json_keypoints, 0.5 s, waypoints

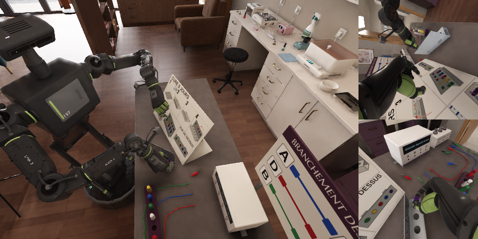R 587 34 89, 7 51 -85, 89 -42 -19, 2, tips 15 34 124, 16 58 126, 6 45 63, -10 43 56, -22 42 51. L 461 243 178, 53 22 -82, -37 93 1, 24, tips 15 -20 124, 15 -74 126, 7 -43 74, -10 -40 66, -21 -39 59. Base. Camera 804 -276 842, -29 58 -76, 89 45 0
{"right": {"points": [579.6, -27.9, 191.6, 577.6, 38.6, 91.1, 597.4, 29.1, 86.9], "thumb": [15.3, 34.2, 124.0], "index": [15.8, 58.1, 125.6], "middle": [6.4, 45.1, 62.6], "ring": [-9.7, 43.5, 55.5], "little": [-22.0, 41.8, 50.5]}, "left": {"points": [397.5, 216.5, 276.5, 452.4, 263.0, 178.0, 468.9, 222.2, 177.7], "thumb": [14.8, -19.6, 124.2], "index": [15.3, -74.2, 125.5], "middle": [6.6, -43.2, 74.3], "ring": [-9.8, -40.4, 65.8], "little": [-21.0, -38.7, 59.3]}, "base": [0.0, 0.0, 0.000]}

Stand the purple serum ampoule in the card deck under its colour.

{"right": {"points": [550.0, -13.7, 171.9, 566.3, 43.7, 67.3, 584.3, 35.0, 67.3], "thumb": [16.2, 46.7, 120.3], "index": [17.8, 45.9, 121.5], "middle": [6.3, 45.1, 62.4], "ring": [-9.8, 43.6, 55.4], "little": [-21.6, 41.8, 50.9]}, "left": {"points": [397.5, 216.5, 276.4, 452.3, 263.1, 177.9, 468.9, 222.2, 177.6], "thumb": [15.0, -19.8, 124.3], "middle": [6.5, -43.3, 73.6], "ring": [-9.8, -40.4, 65.9], "little": [-20.6, -38.7, 59.3]}}
